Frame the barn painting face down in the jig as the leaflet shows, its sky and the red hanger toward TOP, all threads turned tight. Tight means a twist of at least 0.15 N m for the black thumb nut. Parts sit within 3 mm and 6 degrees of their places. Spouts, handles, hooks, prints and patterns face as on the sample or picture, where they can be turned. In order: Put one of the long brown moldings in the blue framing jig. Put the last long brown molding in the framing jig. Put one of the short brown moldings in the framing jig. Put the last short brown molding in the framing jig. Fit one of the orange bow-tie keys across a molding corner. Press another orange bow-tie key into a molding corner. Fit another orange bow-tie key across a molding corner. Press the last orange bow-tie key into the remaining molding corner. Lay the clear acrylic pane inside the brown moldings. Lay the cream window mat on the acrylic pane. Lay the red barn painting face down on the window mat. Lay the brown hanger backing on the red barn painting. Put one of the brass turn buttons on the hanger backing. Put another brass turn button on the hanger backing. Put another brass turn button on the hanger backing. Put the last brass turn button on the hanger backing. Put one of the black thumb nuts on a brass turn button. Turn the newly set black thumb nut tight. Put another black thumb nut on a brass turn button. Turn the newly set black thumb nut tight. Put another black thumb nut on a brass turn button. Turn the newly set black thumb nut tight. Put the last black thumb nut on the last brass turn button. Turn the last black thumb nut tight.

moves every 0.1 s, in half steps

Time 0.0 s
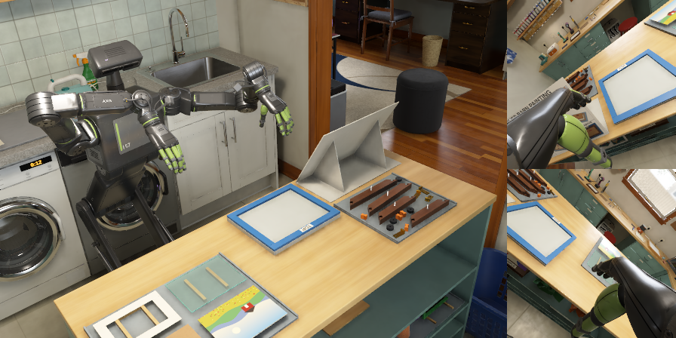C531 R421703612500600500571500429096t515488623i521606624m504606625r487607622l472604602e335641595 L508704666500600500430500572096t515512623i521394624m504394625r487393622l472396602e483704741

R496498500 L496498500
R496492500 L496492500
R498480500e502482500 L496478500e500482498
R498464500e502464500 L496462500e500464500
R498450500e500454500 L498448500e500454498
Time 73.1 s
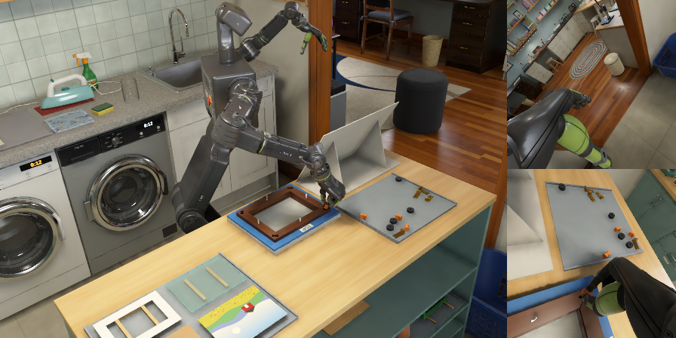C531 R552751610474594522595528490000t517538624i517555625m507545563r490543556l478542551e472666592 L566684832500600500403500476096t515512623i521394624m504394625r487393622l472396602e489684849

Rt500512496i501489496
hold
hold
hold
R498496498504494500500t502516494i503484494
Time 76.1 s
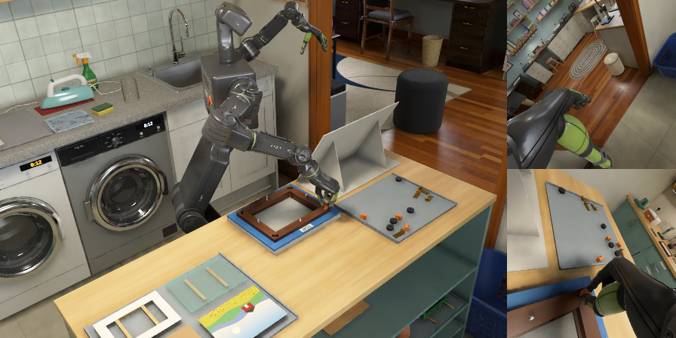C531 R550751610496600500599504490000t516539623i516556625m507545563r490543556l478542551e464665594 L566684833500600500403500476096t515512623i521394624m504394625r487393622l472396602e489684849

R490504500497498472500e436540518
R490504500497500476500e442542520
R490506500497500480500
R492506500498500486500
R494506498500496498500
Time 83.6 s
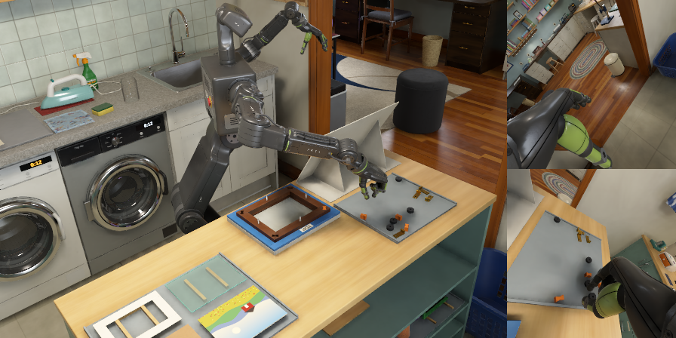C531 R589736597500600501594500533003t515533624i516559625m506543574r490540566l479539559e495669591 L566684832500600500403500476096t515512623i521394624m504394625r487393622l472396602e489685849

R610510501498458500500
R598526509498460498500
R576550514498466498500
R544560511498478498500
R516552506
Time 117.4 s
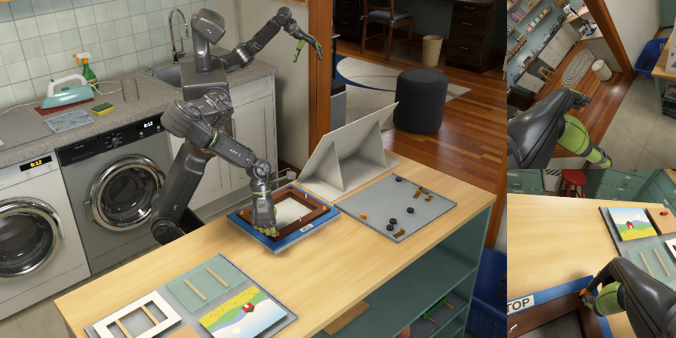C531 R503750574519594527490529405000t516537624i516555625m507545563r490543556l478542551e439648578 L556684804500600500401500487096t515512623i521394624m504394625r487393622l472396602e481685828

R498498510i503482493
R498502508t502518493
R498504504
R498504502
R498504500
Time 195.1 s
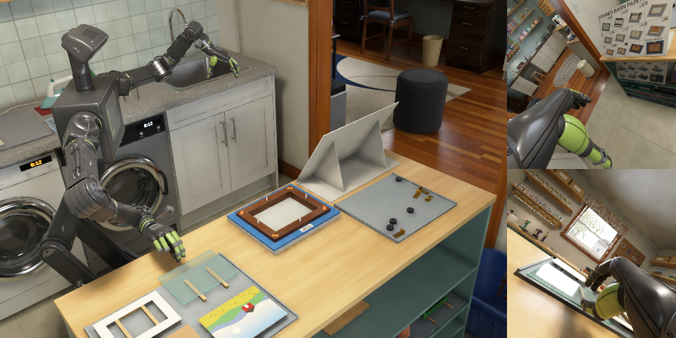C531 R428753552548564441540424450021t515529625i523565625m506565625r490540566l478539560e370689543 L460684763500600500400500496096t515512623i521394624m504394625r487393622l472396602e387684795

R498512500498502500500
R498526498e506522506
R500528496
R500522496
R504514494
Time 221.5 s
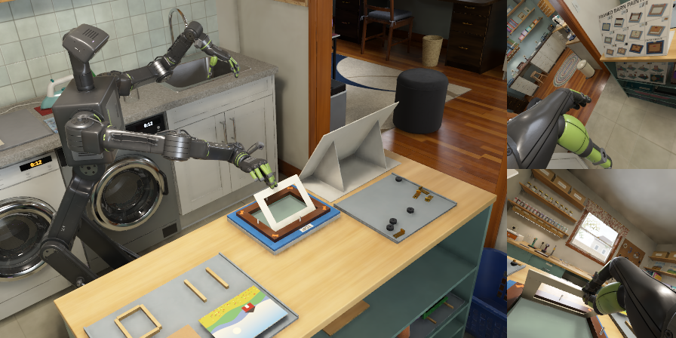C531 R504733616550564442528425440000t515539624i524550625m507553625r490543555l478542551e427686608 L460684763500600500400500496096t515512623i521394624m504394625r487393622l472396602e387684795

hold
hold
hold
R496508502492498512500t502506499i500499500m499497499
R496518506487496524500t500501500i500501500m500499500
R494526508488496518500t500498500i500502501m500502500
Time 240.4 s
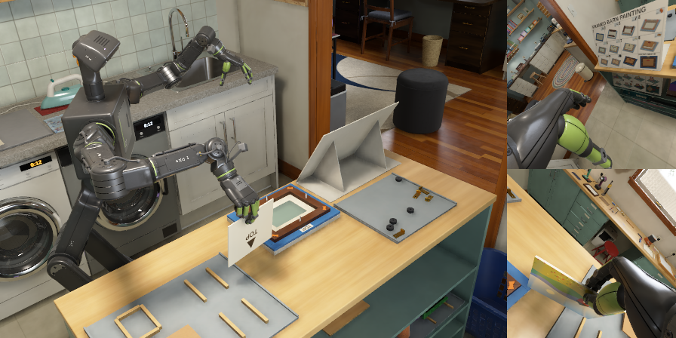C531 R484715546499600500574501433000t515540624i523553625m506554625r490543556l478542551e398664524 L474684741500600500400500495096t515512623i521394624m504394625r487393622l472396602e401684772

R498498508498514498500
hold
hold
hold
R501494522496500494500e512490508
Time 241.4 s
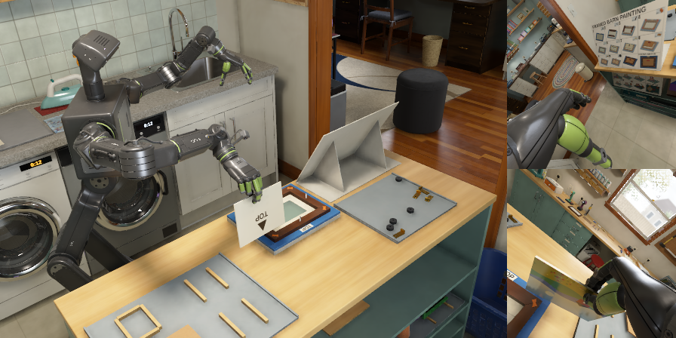C531 R490712570519596480566473430000t515540624i523553625m506554625r490543556l478542551e414658536 L474684741500600500400500495096t515512623i521394624m504394625r487393622l472396602e401684772

R521494617471504475500e597480607
R521498615471504475500e593494622
R523504613471504475500e586508634
R525510613471502475500e574522640
R525514613471502475500e560534646
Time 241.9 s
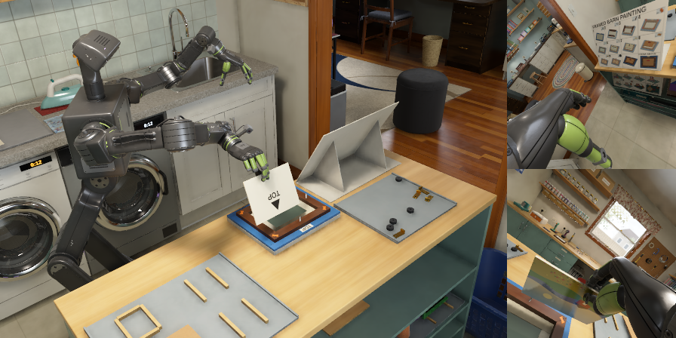C531 R496713597537583457555444438000t515540624i523553625m506554625r490543556l478542551e438657568 L474684741500600500400500495096t515512623i521394624m504394625r487393622l472396602e401684772

R521522609471502475500e544536651
R516542592477502479500e528542639
R512558568484500484500e515554612
R505558534492500492500e506550564
R500544508e503538532
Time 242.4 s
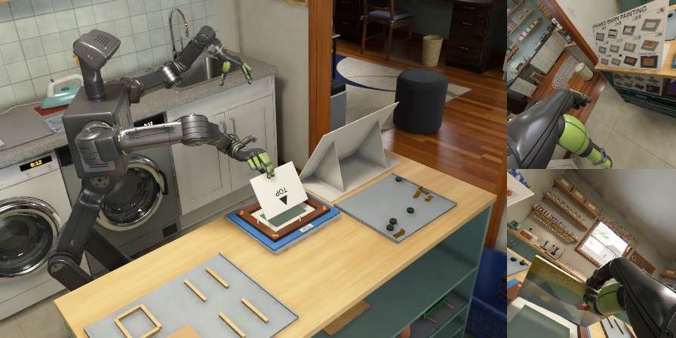C531 R501726618548566442543425449000t515540624i523553625m506554625r490543556l478542551e445669599 L474684742500600500400500495096t515512623i521394624m504394625r487393622l472396602e401684772

R498524494
hold
R498498498
hold
R500498498
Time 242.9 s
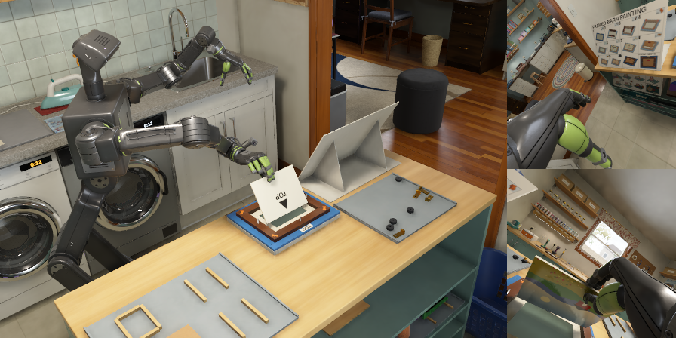C531 R502728618548567443543425449000t515540624i523553626m506554625r490543556l478542551e445671600 L474684741500600500400500495096t515512623i521394624m504394625r487393622l472396602e401684772

R512498484498502498500
R523498473498504498500
R519496477498504496500
R508498488498504496500
R502504494498504498500
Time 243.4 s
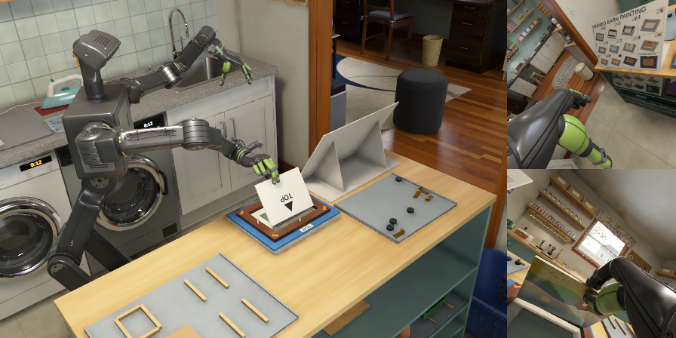C531 R506728614547564440540424449000t515540624i524553626m506554625r490543556l478542551e445672600 L474684741500600500400500495096t515512623i521394624m504394625r487393622l472396602e401684772

R502510496
R506508496
R508506496
R502506492504500496500
R496508486506498492500
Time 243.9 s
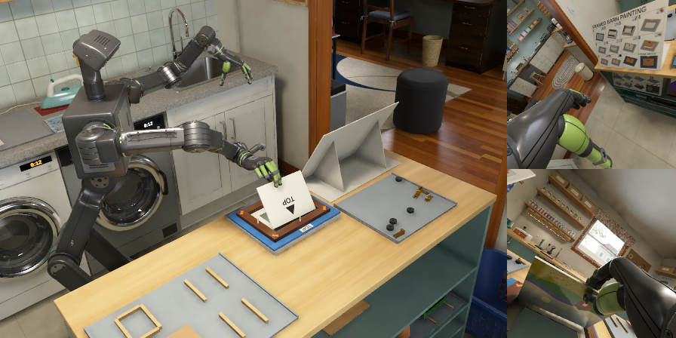C531 R507730614547564440539424448000t515540624i524553626m506554625r490543556l478542551e445675600 L474684742500600500400500495096t515512623i521394624m504394625r487393622l472396602e401684772

R498508484
R500504484502500496500
R502502488
R502502492
R500502494
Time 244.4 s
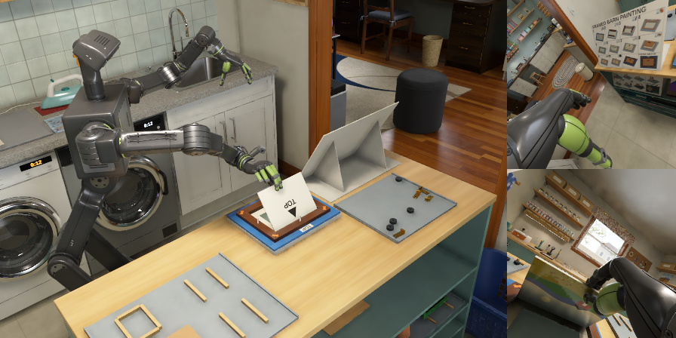C531 R508732611550564441536423447000t515540624i523553626m506554625r490543556l478542551e445676598 L474684741500600500400500495096t515512623i521394624m504394625r487393622l472396602e401684772

hold
Rm499491495
hold
Rt502514495i498492497m500493497
R496506502498500504500t501505499i499497499m500497499
R492512508494500508500t500499500i500501500m500501500
R488520514t500497500i500503500m500503500
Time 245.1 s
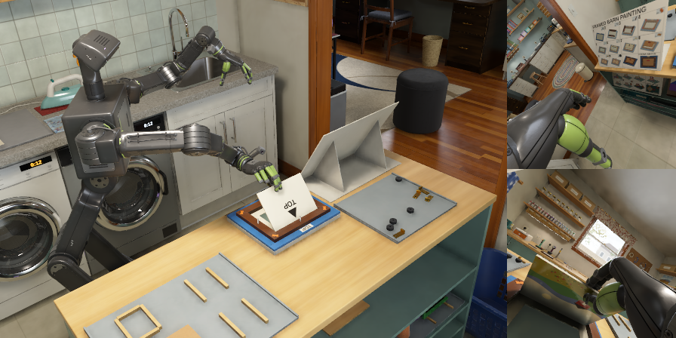C531 R507734612548564440539423449001t515539624i523554626m506555626r490543556l478542551e445677599 L474684742500600500400500495096t515512623i521394624m504394625r487393622l472396602e401684772

R484524516t500495500i500505500m500505500
R482526516502500502500t500487500i501514500m500512500r500498504l501498503
R482526514506500506500t501486500i500511500m500510500l501497504
R486528512510498508500t501488500i500506500m500506500r500498507l500499503
R488534510510498508500t500493500r500500504l501498503
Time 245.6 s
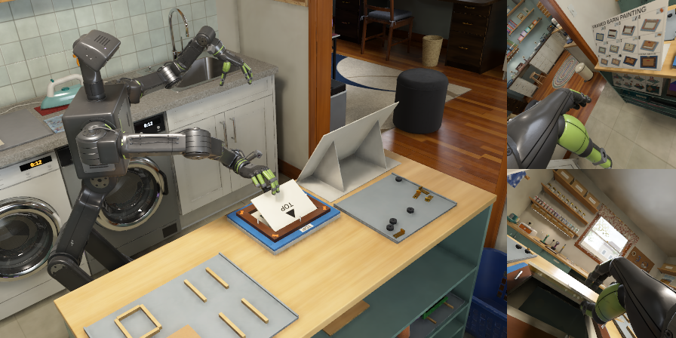C531 R504740616546567442541426447027t515525624i524567626m506567626r490541559l478540554e444682602 L474684741500600500400500495096t515512623i521394624m504394625r487393622l472396602e401684772

R488538508512500510500t500497500r500500504l501498503
R490538508514500510500l501498503
R492528506514500512500t500501500r500500502l500500502
R492516506516500512500t500503500r500500502
R490504506514500510500t500504500l500501501
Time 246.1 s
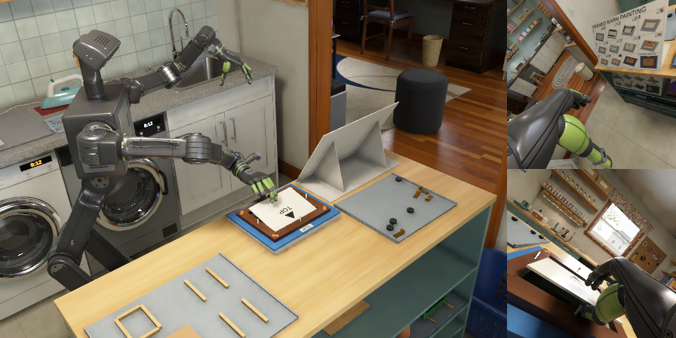C531 R501750619538579451549438438029t515523624i524567626m506567626r490541565l478538558e444686600 L474684741500600500400500495096t515512623i521394624m504394625r487393622l472396602e401684772

R490498508512498510500t500502500r500499501l501501501
R490494508510498508500
R488492512508500506500e500488498
R486492514l500500501e500488510
R486492512502500502500t499498501e500496508
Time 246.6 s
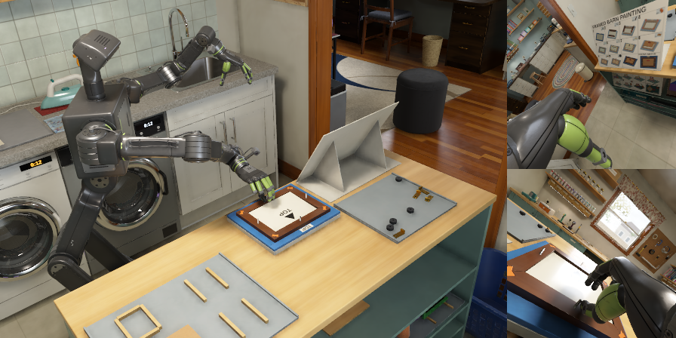C531 R499750622533584458552446434026t515525624i524567626m506567626r490540566l479539559e444683599 L474684741500600500400500495096t515512623i521394624m504394625r487393622l472396602e401684772

R488492508504500504500t500501501e500498498
R492484504508500506500e502490494
R496472500512500508500t500502500e502474482
R496466500514500512500
R496474500510500508500
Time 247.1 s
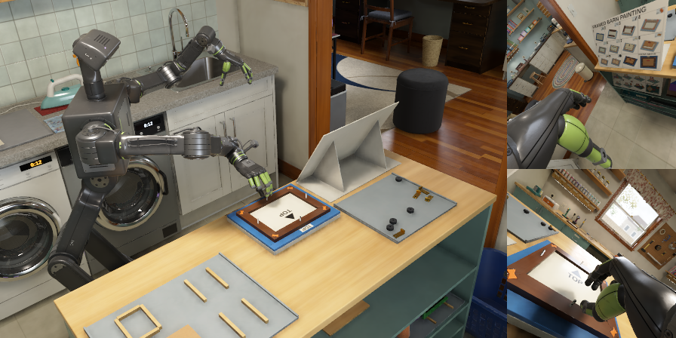C531 R497745625528590465556456430025t515526625i524567626m506567626r490540566l479539560e445678595 L474684741500600500400500495096t515512623i521394624m504394625r487393622l472396602e401684772

hold
hold
hold
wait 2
R498498496
R498500494
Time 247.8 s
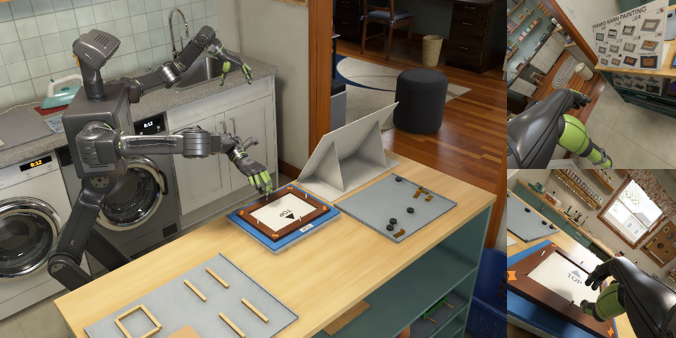C531 R497744625527590467556457429025t515527625i524567626m506567626r490540566l479539560e445678594 L474684741500600500400500495096t515512623i521394624m504394625r487393622l472396602e401684772

hold
hold
R498498496
hold
R498492492
R494476482502500502500
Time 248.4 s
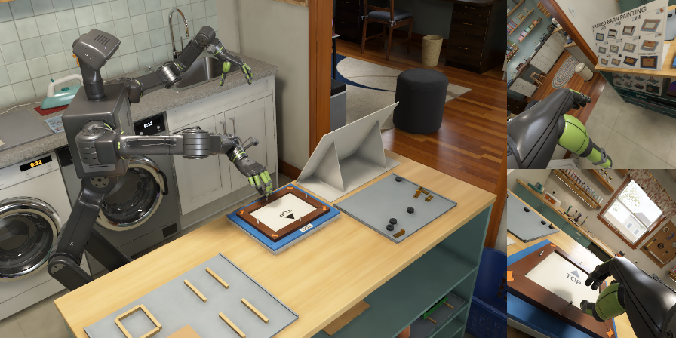C531 R497743623527590467556457429025t515527625i524567626m506567626r490540566l479539560e445677593 L474684742500600500400500495096t515512623i521394624m504394625r487393622l472396602e401684772

R485466460
R472470425504500504500
R465480397506500504500e481470398
R463484385508500506500e469468387
R459488385506500506500e459474387
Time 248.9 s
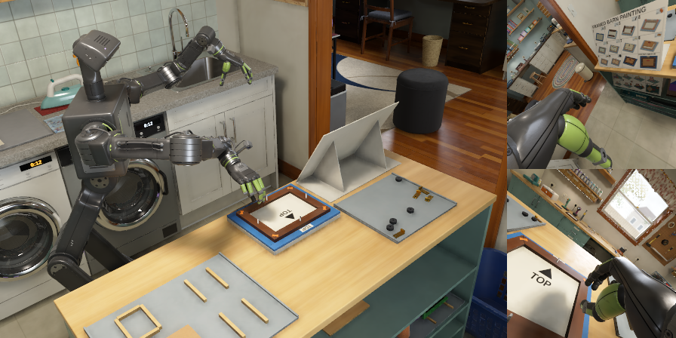C531 R489737600523593471558463427025t515527625i524567626m506567626r490540566l479539560e441670571 L474684741500600500400500495096t515512623i521394624m504394625r487393622l472396602e401684772

R459486387506500506500e449482389
R459488387506502506500e439484392
R461490387506502506500e429484396
R461492385506500506500e417490400
R461492385506500506500e407500404
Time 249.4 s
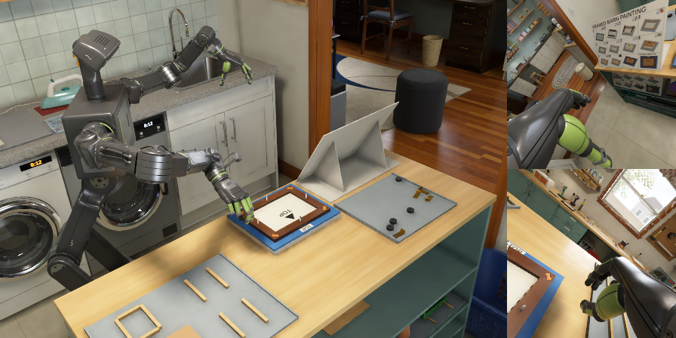C531 R479735571519596477560471425025t515527625i524567626m506567626r490540566l479539560e423665542 L474684741500600500400500495096t515512623i521394624m504394625r487393622l472396602e401684772

R459494385506500506500e396518409
R459494385506500506500e386526417
R459496385506500504500e382532431
R459496385506500504500e378538443
R459498385506500506500
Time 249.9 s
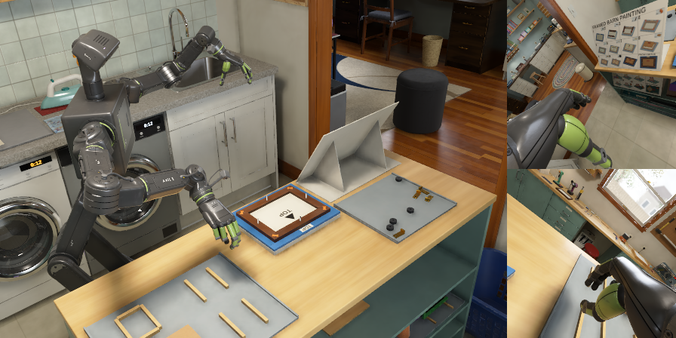C531 R468734540514598483561478424025t515527625i524567626m506567626r490540566l479539560e392672521 L474684741500600500400500495096t515512623i521394624m504394625r487393622l472396602e401684772

R459500385506500506500
R459498387506500504500
R459500389506500504500
R459502389506500504500e422530500
R459502387506500506500
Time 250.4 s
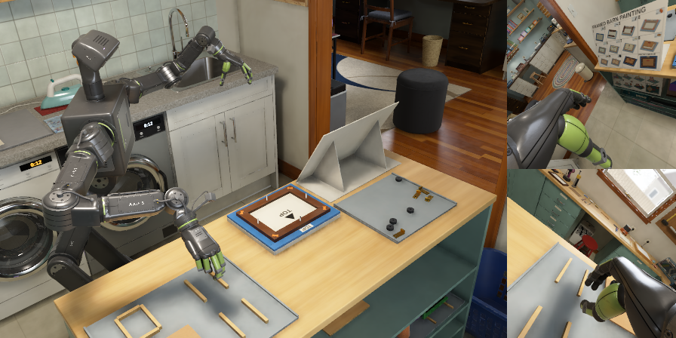C531 R458735510509599489562486423025t515527625i524567626m506567626r490540566l479539560e365680516 L474684741500600500400500495096t515512623i521394624m504394625r487393622l472396602e401684772

R459504389506500506500
R459504389506500504500
R459506389506500504500
R459506389504500504500
R459506389504500506500e498502500
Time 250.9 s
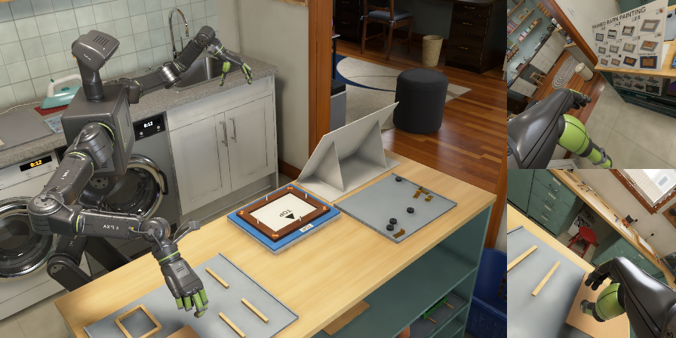C531 R449737482505600495563493422025t515527625i524567626m506567626r490540566l479539560e355682517 L474684741500600500400500495096t515512623i521394624m504394625r487393622l472396602e401684772

R461508389506500506500e510504500
R461510393506500504500
R461516397504500504500
R468524415502500504500
R481530448
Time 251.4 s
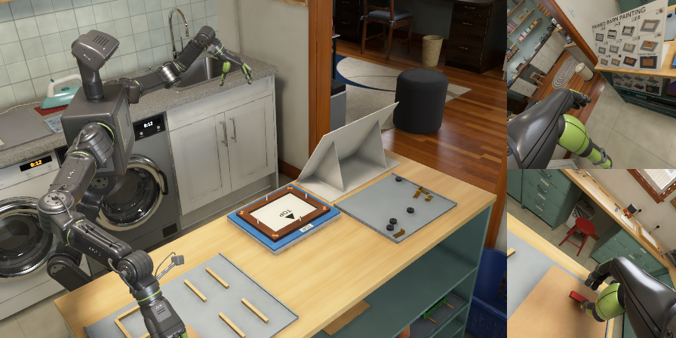C531 R439743453500600501563500422025t515527625i524567626m506567626r490540566l479539560e362681516 L474684741500600500400500495096t515512623i521394624m504394625r487393622l472396602e401684772

R489530478
hold
hold
hold
R496498502
hold
